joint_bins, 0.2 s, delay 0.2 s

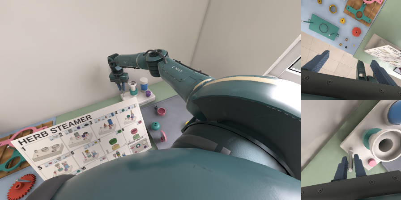R joints 86 23 -106 37 -78 76 -121, 633 -287 120, 1 0 -100, -72 -69 0, 18. L joints -25 130 37 88 126 -95 21, 438 367 434, 0 0 -100, 0 -100 0, 110. Torso joints 447. Base. Head -43 46. Camera 89 -55 577, 51 -48 -72, -68 -73 0

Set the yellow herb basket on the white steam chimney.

138 134 129 139 128 136 133 42 128 128 128 128 128 128 128 255 128 128 128 128 128 128
